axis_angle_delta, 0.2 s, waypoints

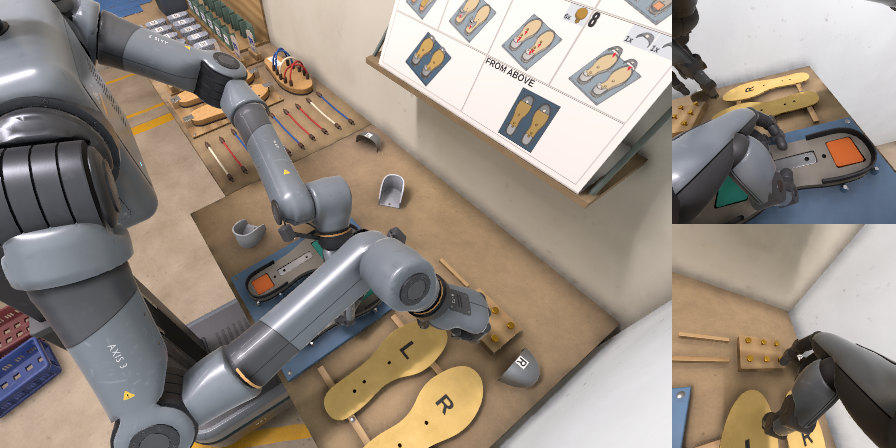R 453 -461 937, 0 0 -100, 83 -56 0, 46, tips 17 4 122, 27 89 124, 6 44 75, -13 40 66. L 302 -306 880, -41 0 -91, -21 97 9, 14, tips 17 -25 108, 26 -66 109, 6 -44 72, -13 -40 64. Base. Camera 199 -577 1529, 27 54 -79, 86 -51 -6

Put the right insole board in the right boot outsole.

right position: 0.0 0.0 0.0; thumb: 0.0 0.0 0.0; index: 0.0 0.0 -0.1; middle: 0.0 0.0 0.0; ring: 0.0 0.0 0.0
left position: 0.0 0.0 0.0; gripper: 1.2; thumb: 0.0 -0.2 -0.1; index: 0.0 -0.1 0.0; middle: 0.0 0.0 0.3; ring: 0.0 0.0 0.2
base: 0.0 0.0 0.0
